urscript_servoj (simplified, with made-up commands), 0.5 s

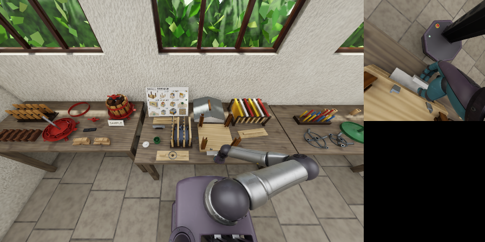R joints 71 96 43 107 58 -45 53, 407 -151 798, 69 0 -73, -73 0 -69, 26, tips 15 26 124, 24 68 125, 6 67 125, -10 41 66, -22 39 59. Torso joints 880. Base. Head 0 52. Camera 16 152 1759, 61 0 -79, 0 -100 0
servoj([1.2479, 1.6806, 0.7546, 1.8689, 1.0111, -0.7799, 0.9194])
rq_move(186)
set_thumb([0.015, 0.026, 0.124])
set_index([0.024, 0.068, 0.125])
set_middle([0.006, 0.067, 0.125])
set_ring([-0.010, 0.041, 0.066])
set_little([-0.022, 0.039, 0.059])
set_torso([0.880])
set_base([0.000, 0.000, 0.0000])
set_head([-0.0003, 0.9078])

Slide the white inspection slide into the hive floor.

servoj([1.1982, 1.6864, 0.7839, 1.8082, 1.0501, -0.7702, 0.8985])
set_middle([0.007, 0.068, 0.125])
set_little([-0.021, 0.039, 0.059])
set_base([0.000, 0.000, 0.0002])
